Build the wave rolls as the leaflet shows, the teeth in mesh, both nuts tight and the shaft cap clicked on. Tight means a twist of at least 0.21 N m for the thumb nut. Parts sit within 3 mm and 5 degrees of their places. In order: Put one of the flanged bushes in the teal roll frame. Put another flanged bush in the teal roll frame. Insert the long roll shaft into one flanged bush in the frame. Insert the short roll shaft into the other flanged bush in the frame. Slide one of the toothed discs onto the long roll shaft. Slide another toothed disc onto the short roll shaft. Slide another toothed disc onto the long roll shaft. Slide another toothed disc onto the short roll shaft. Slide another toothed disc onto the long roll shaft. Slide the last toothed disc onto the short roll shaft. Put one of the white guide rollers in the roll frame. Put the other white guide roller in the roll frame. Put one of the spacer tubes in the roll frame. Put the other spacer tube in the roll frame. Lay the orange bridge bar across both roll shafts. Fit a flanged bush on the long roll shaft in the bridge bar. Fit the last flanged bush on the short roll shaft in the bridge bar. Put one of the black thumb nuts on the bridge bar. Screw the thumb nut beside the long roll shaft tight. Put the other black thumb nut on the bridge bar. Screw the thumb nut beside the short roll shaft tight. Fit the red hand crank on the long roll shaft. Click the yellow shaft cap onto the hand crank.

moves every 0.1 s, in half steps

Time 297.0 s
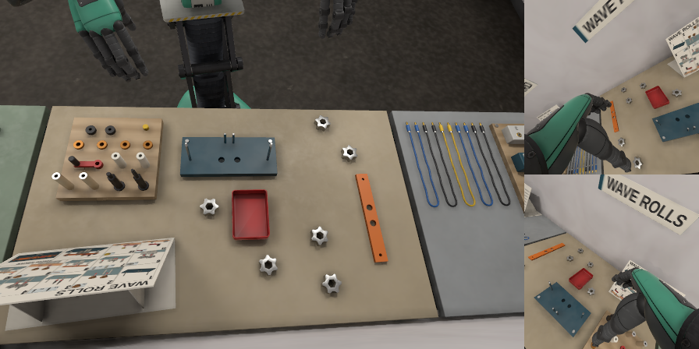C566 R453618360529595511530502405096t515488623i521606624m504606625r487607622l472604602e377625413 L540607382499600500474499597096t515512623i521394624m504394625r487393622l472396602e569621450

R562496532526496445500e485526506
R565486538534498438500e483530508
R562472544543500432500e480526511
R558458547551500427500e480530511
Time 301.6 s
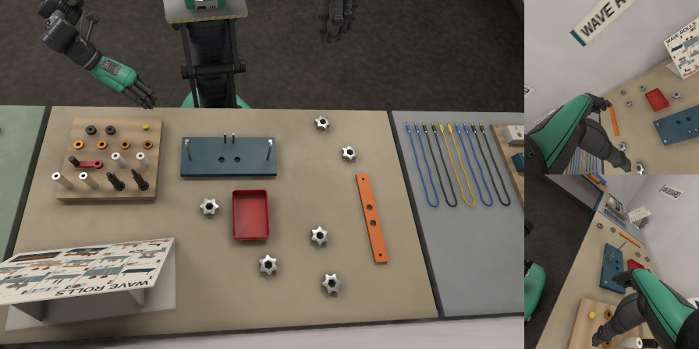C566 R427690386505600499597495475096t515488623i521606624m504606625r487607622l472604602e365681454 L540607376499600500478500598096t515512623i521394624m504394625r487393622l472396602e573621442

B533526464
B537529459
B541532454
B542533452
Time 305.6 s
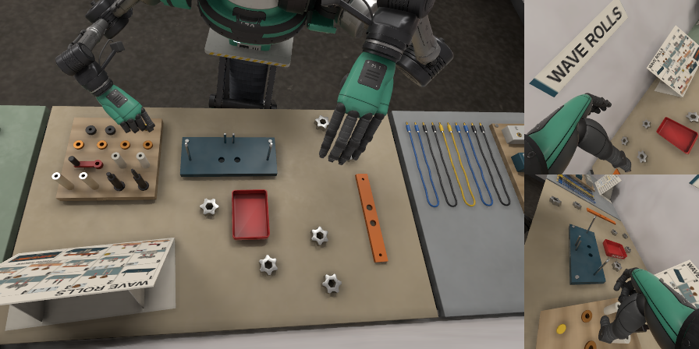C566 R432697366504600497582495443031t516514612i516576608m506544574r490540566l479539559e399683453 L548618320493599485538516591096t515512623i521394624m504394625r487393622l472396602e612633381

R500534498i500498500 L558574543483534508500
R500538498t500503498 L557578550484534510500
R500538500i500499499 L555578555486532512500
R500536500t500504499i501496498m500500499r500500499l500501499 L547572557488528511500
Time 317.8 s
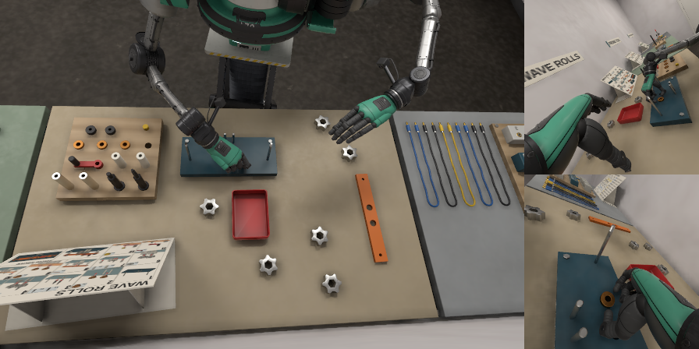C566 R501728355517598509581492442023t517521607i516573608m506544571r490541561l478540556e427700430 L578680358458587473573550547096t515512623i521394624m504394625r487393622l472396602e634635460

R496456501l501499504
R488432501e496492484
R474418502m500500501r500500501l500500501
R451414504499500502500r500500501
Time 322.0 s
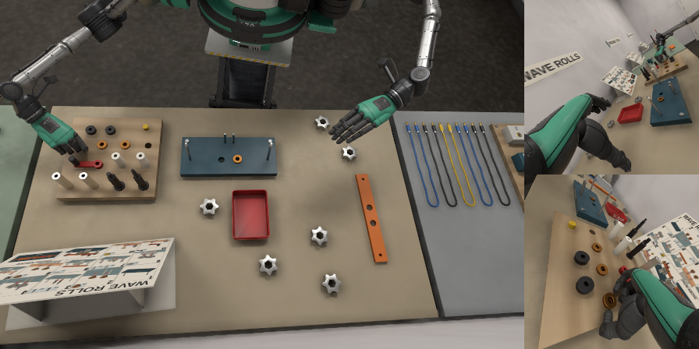C566 R377727363504600497582495443023t517520607i517573607m506544574r490540566l479539560e396679445 L578680358458587473573550547096t515512623i521394624m504394625r487393622l472396602e634635460

R500512500
R500512500
R500498500t499500500
hold
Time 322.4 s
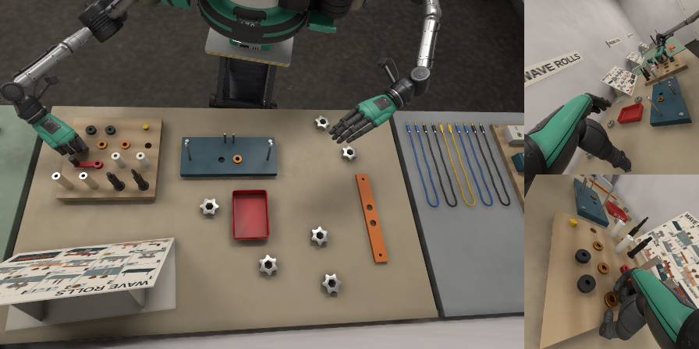C566 R377728363504600498582495443023t517520606i517573607m506544574r490540566l479539560e396679445 L578680359458586473573550547096t515512623i521394624m504394625r487393622l472396602e634635460

hold
hold
hold
hold
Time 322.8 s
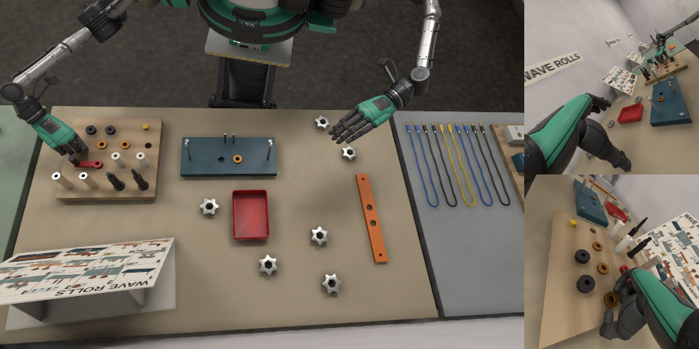C566 R377728363504600497582495443023t516520606i517573607m506544574r490540566l479539560e396679445 L578680358458587473573550547096t515512623i521394624m504394625r487393622l472396602e634635460

R502500500t501505500i501495500
hold
R502502501
R502500501t500502500i500495500
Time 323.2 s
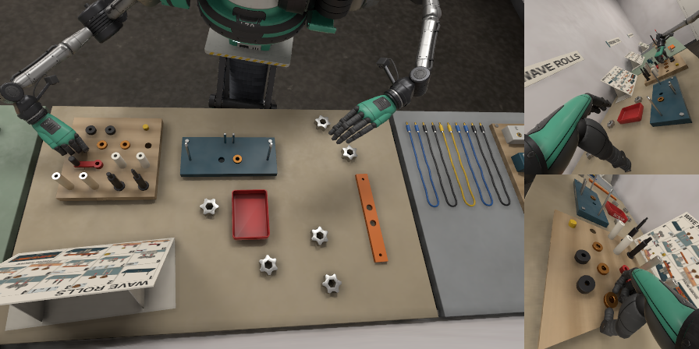C566 R378728363504600497582495443017t517525606i517569607m506544574r490540566l479539560e396679445 L578680358458587473573550547096t515512623i521394624m504394625r487393622l472396602e634635460

hold
Rt500498500i499500500
R500502500t500501499i500498499m500500499r500500499l500500499
Rt500506498i501494497m500500497r500500497l501500497
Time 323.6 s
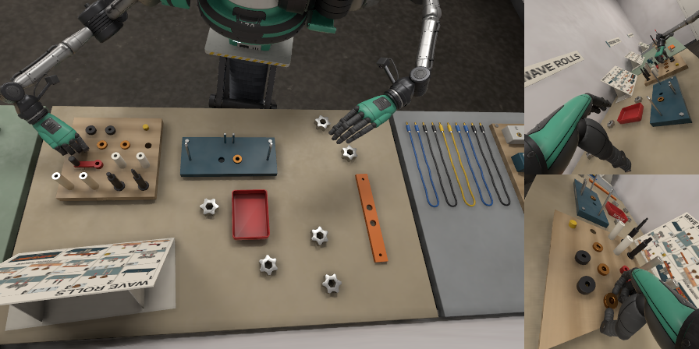C566 R378728363504600497582495443016t517524606i517567608m506544574r490540566l479539559e396679445 L578680358458587473573550547096t515512623i521394624m504394625r487393622l472396602e634635460

Rt501509497i502490496
Rm500500497r500500497l501501497
Rt501510497i502489496m500500497r500500497l501501497
Rm500500497
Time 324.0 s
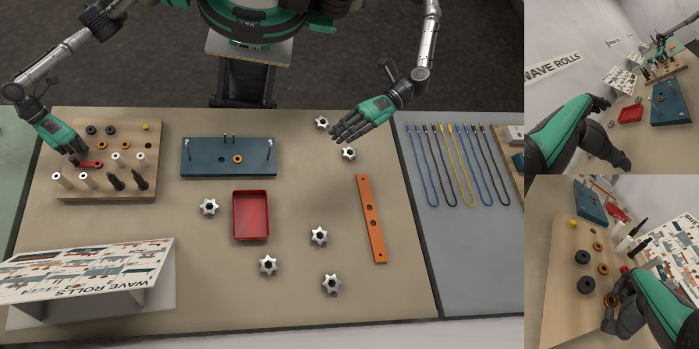C566 R378728363504600497582495443014t517526606i518566607m506544570r490540562l479540556e396679445 L578680358458587473573550547096t515512623i521394624m504394625r487393622l472396602e634635460

R500502500m500500497r500500497l500500498
R500492500m500500497r500500497l500500498
R502476500
R512456499t501510496m500500497r500501498l500501498
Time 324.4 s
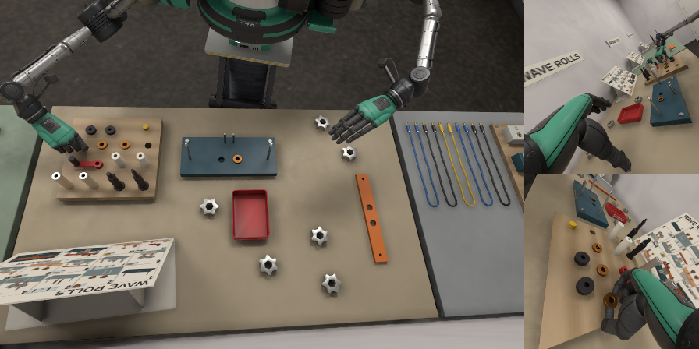C566 R378726363504600497582495443014t517526607i518566608m506544567r490540559l479540553e396679445 L578680358458587473573550547096t515512623i521394624m504394625r487393622l472396602e634635460

R535440500
R557434498
R577436496m500501498r499501499l500501499
R589442495
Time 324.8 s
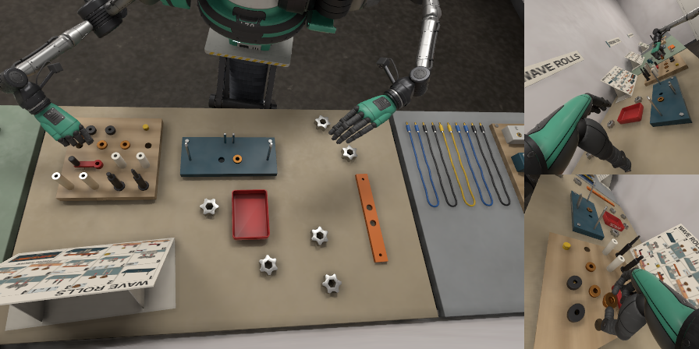C566 R388713362504600497582495443014t517526607i518566608m506544564r490541557l479541552e396679450 L578680358458587473573550547096t515512623i521394624m504394625r487393622l472396602e634635460

R597448493
R599454494r500501499
R601458494
R601462494
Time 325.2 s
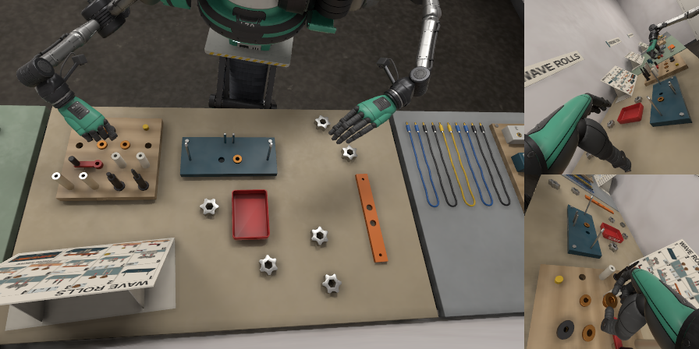C566 R409703361504600497582496443014t517526607i518566608m506545563r490542556l478541551e397680451 L578680358458587473573550547096t515512623i521394624m504394625r487393622l472396602e634635460

R603464493
R605470493
R607474492
R607478492
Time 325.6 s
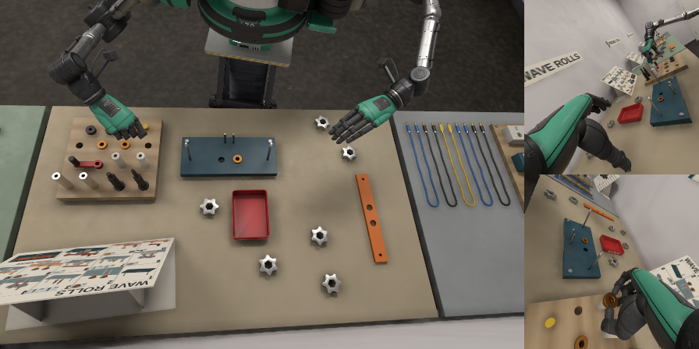C566 R431697359504600497582495443014t517526607i518566608m506545563r490542556l478541551e398682447 L578680358458587473573550547096t515512623i521394624m504394625r487393622l472396602e634635460

R607482492
R607488492
R608494494
R610502494
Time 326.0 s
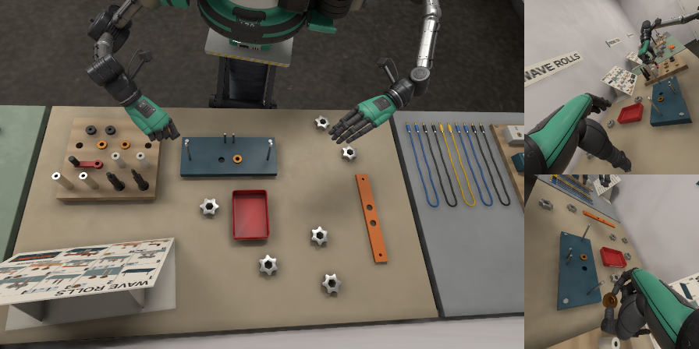C566 R454695358504600497582495443014t517526607i518566608m506545563r490542556l478541551e402684439 L578680358458587473573550547096t515512623i521394624m504394625r487393622l472396602e634635460

R609512492e543530457
R605524491e548532461
R599540492e549532474
R589556495
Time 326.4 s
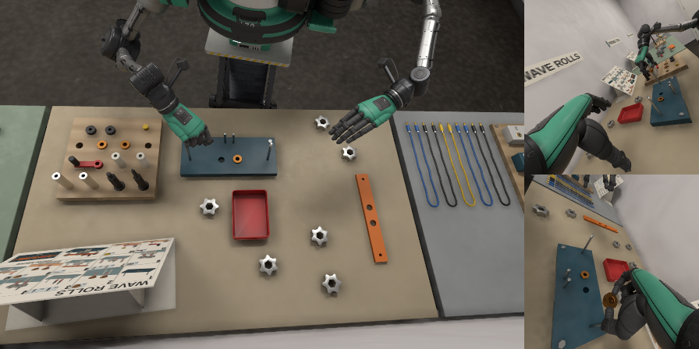C566 R476700356504600497582495443014t517526607i518566608m506545563r490542556l478541551e411690430 L578680358458587473573550547096t515512623i521394624m504394625r487393622l472396602e634635460

R575574496
R555582497
R534582498
R518572498
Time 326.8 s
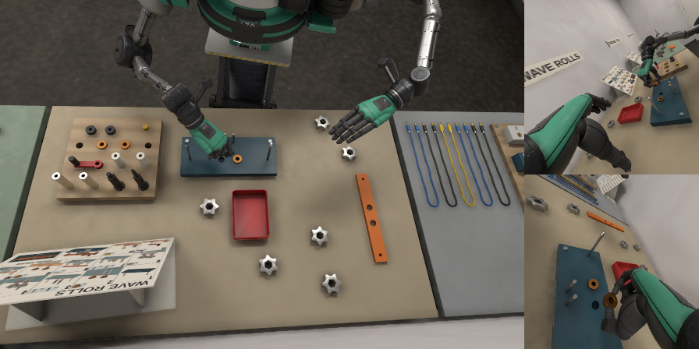C566 R488715355505600497582495443014t517526607i518566608m506545563r490542556l478541551e418695431 L578680358458587473573550547096t515512623i521394624m504394625r487393622l472396602e634635460

R506558499
R500538500
hold
hold
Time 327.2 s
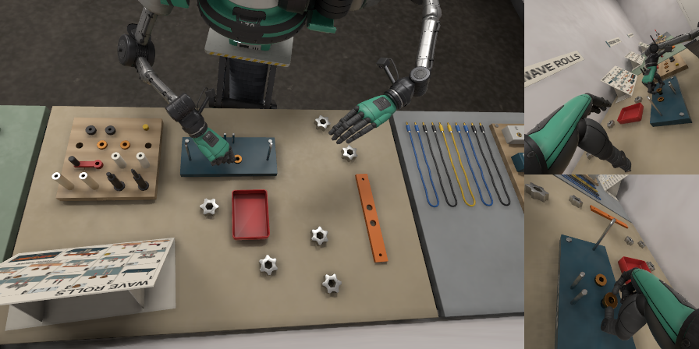C566 R489724355505600497582495443014t517526607i518566608m506545563r490542556l478541551e419697434 L578680358458587473573550547096t515512623i521394624m504394625r487393622l472396602e634635460

hold
R500500500
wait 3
R500500500
R500504498
R501508498501500498500
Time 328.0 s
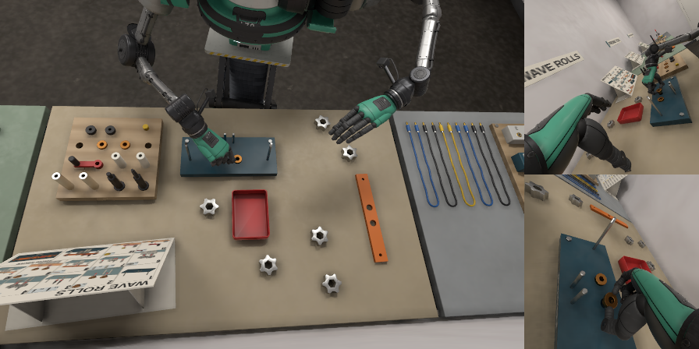C566 R489724355505600497582494443014t517526607i518566608m506545563r490542556l478541551e419697434 L578680358458587473573550547096t515512623i521394624m504394625r487393622l472396602e634635460

R501508498
R500506498502500500500
R498506500
R500506500
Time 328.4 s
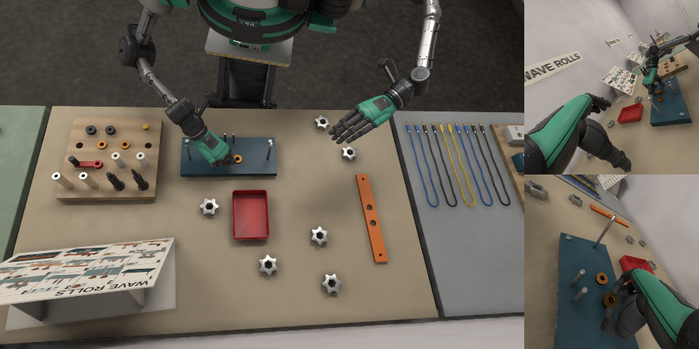C566 R489726355505600498582495443014t517526607i518566608m506545563r490542556l478541551e419697434 L578680358458587473573550547096t515512623i521394624m504394625r487393622l472396602e634635460

R500506500
R500506500
R500508500
R500510500
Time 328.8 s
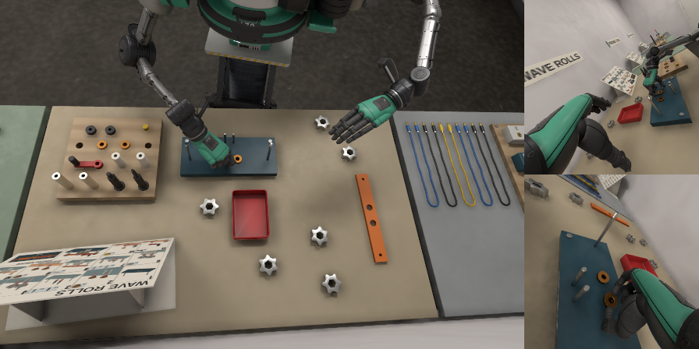C566 R489728355505600498582495443014t517526607i518566608m506545563r490542556l478541551e420697435 L578680358458587473573550547096t515512623i521394624m504394625r487393622l472396602e634635460

R500510500t502510495i502489496r500501499
R500508500
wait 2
Rt501506498i501494498
R500502502t500501500i500499500
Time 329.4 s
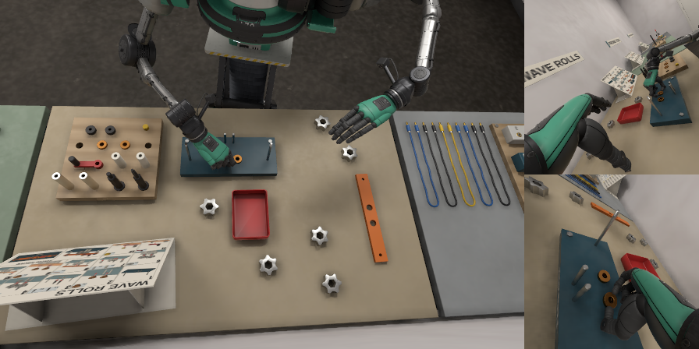C566 R489729355506600498582494443014t517526607i518566608m506545563r490543556l478541551e420697435 L578680358458587473573550547096t515512623i521394624m504394625r487393622l472396602e634635460

Rt500499500i500501500
Rt500498500i500502500
R500500500t500497500i500502500
R500498500t500497500i500503500
R500488500t499494500i499506500m500499504r500499502l500499502
R500476500t499497500i499504500m500500506r500498506l500498505
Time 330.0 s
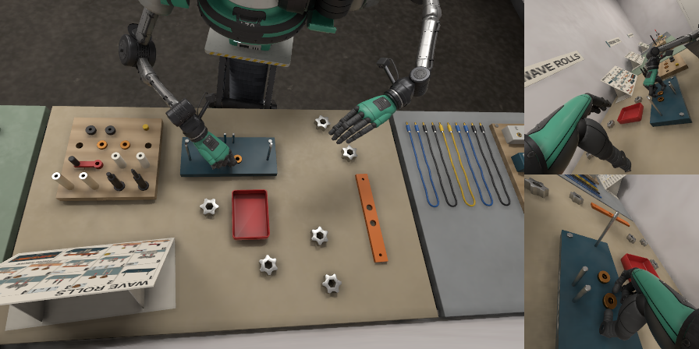C566 R489727355505600498582495443022t517521607i517572608m506544565r490542557l478541552e420697435 L578680358458587473573550547096t515512623i521394624m504394625r487393622l472396602e634635460

R500466500t499499500m500500506r500499505l500499504
R500462500m500500506r500499503
R498464500m500499505r500498504l500500502
R498470500m500499504
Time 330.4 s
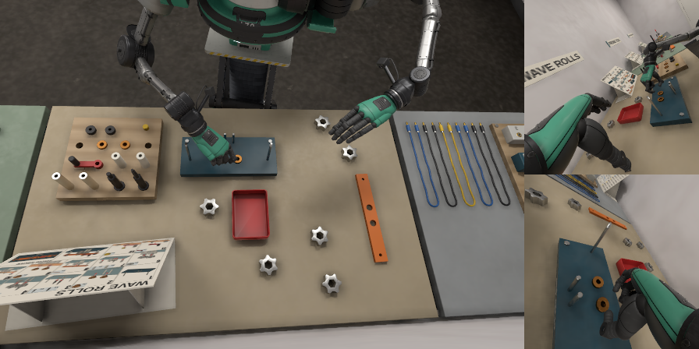C566 R489720355505600498582495443022t516521607i517573608m506543573r490540563l478540556e419696433 L578680358458587473573550547096t515512623i521394624m504394625r487393622l472396602e634635460

R500484500m500500502
Rr500500502l501500502
hold
Rr500501501
Rr500501501l500500501
Rt501499503i499503505
